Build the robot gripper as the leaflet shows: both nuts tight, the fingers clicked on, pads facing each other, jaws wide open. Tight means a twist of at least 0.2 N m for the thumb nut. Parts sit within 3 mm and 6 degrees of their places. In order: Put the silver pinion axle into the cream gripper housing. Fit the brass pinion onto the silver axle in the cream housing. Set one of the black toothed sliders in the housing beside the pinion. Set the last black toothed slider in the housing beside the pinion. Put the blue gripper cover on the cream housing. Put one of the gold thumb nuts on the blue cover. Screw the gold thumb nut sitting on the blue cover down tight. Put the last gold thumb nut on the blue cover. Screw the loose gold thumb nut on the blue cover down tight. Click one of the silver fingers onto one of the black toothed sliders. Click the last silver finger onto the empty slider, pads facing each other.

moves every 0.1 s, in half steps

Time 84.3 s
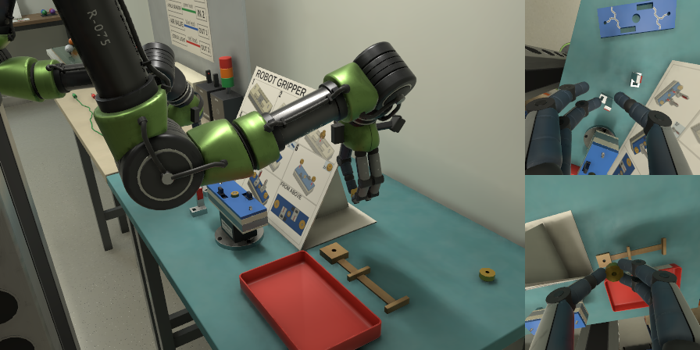C527 R533610444501600500538500408015t500484644i512516646m488515646e462568395 L449618509485599505569506572025t500511646i512460647m488477647e359555491

R366484497499454502500
R362494504501454503500
R361500508500454504500
R364502515501454503500
R371506519499456502500
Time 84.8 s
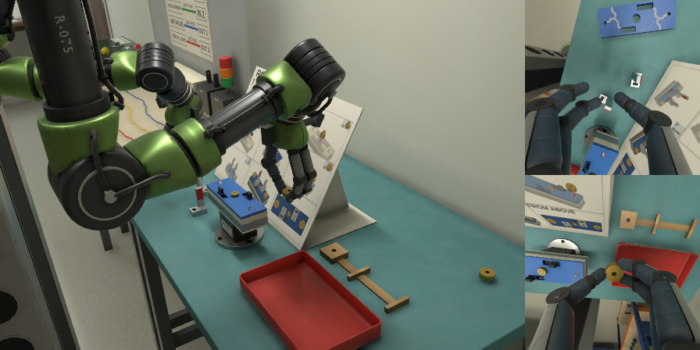C527 R502609446501600500568499427015t500484644i512516646m488515646e445569387 L448618509485599505569506572025t500511646i512460647m488477647e359555491

R390518531501458503500
R412530541501460503500
R442536546501468503500
R465534539501478503500
R484524528502486501500
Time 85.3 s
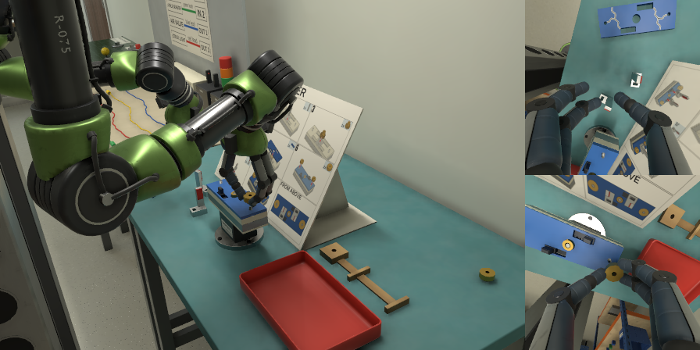C527 R487615454500600500584500446014t500484644i512516646m488515646e442569383 L448618509485599506569506572025t500511646i512460647m488477647e359555491

R493512515
R497504505 L498498499
hold
hold
Rt500512496i500487495
